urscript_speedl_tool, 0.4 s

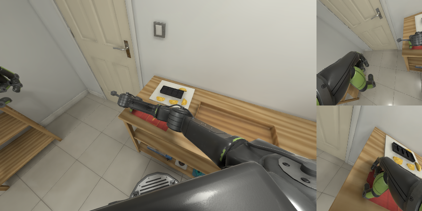R -163 597 482, -15 99 6, 49 2 87, 31, tips 15 15 108, 16 79 108, 6 44 69, -10 42 61, -22 40 55. L -411 219 212, -1 100 0, 24 1 -97, 15, tips 17 -26 107, 18 -68 108, 6 -43 74, -10 -40 66, -22 -39 60. Base. Head -14 50. Camera 595, 0 77 64, 100 0 0

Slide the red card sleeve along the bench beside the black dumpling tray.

speedl(in_tool([0.007, 0.000, -0.031, 0.00, 0.00, 0.00]), a=5) # right
rq_move(160) # right
set_thumb([-0.002, -0.005, 0.003]) # right
set_index([0.001, -0.010, 0.000]) # right
set_middle([0.000, 0.000, 0.006]) # right
set_ring([0.000, 0.000, 0.007]) # right
set_little([0.000, 0.000, 0.004]) # right
speedl(in_tool([0.000, 0.000, 0.000, 0.00, 0.00, 0.00]), a=5) # left
rq_move(216) # left
set_thumb([0.000, 0.000, 0.000]) # left
set_index([0.000, 0.000, 0.000]) # left
set_middle([0.000, 0.000, 0.000]) # left
set_ring([0.000, 0.000, 0.000]) # left
set_little([0.000, 0.000, 0.000]) # left
set_base([0.000, 0.000, 0.000])
set_head([0.00, 0.00])
